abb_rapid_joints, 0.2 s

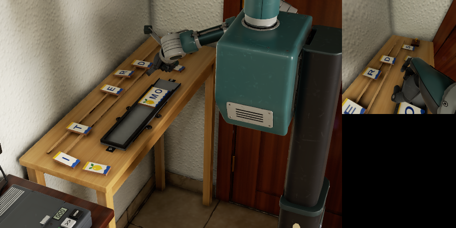R joints 22 65 -46 93 17 -64 144, 540 -465 51, 56 9 -82, 0 -99 -10, 27, tips 16 18 106, 16 77 107, 6 43 74, -10 42 64, -21 39 59. Torso joints 783. Base. Camera -217 1095 1082, 33 -75 -58, -92 -39 -2
MoveAbsJ [21.9,65.5,-45.6,93.5,17.4,-64.1,143.7], vmax, fine, tool0;
g_MoveTo 27.2;
Set_thumb [16.0,17.9,106.2];
Set_index [16.4,76.8,107.3];
Set_middle [6.3,43.4,74.2];
Set_ring [-10.0,41.6,64.1];
Set_little [-21.3,38.7,59.3];
Set_torso [783.4];
Set_base [0.0,0.0,0.0];

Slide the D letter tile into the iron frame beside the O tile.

MoveAbsJ [25.8,62.7,-46.8,82.6,13.9,-56.3,141.5], vmax, fine, tool0;
g_MoveTo 27.4;
Set_thumb [15.8,17.6,105.9];
Set_index [16.3,76.8,107.2];
Set_middle [6.3,43.5,74.3];
Set_little [-21.2,38.8,60.0];
Set_torso [784.4];
Set_base [0.0,-0.2,0.0];
